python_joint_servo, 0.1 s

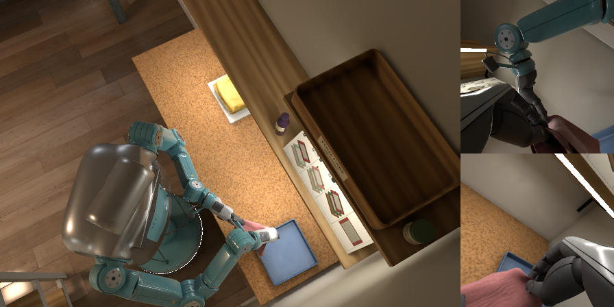R joints 59 9 -49 96 26 -90 34, 549 -6 195, 3 2 -100, 94 35 4, 0, tips 16 42 122, 20 56 125, 4 57 124. L joints 10 20 -47 132 -36 -46 45, 442 17 194, 71 -28 -64, -60 24 -77, 0, tips 13 -40 125, 20 -51 126, 4 -51 126. Torso joints 325. Base. Camera 448 -172 1698, -6 30 -95, 98 18 -1
right.servo_j([1.037, 0.155, -0.847, 1.677, 0.455, -1.566, 0.597])
right.gripper.move(0.000)
right.move_thumb(0.016, 0.042, 0.122)
right.move_index(0.020, 0.056, 0.125)
right.move_middle(0.004, 0.057, 0.124)
left.servo_j([0.169, 0.353, -0.821, 2.300, -0.620, -0.798, 0.794])
left.gripper.move(0.000)
left.move_thumb(0.013, -0.040, 0.125)
left.move_index(0.020, -0.051, 0.126)
left.move_middle(0.004, -0.051, 0.126)
torso.move(0.325)
base.move(0.000, 0.000, 0.000)

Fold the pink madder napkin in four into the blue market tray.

right.servo_j([1.037, 0.156, -0.846, 1.675, 0.455, -1.564, 0.595])
right.move_thumb(0.017, 0.050, 0.119)
right.move_index(0.020, 0.048, 0.122)
right.move_middle(0.004, 0.055, 0.123)
left.servo_j([0.171, 0.351, -0.822, 2.298, -0.619, -0.799, 0.793])
left.move_thumb(0.017, -0.060, 0.117)
left.move_index(0.020, -0.037, 0.120)
left.move_middle(0.004, -0.043, 0.122)
base.move(-0.001, 0.001, 0.001)
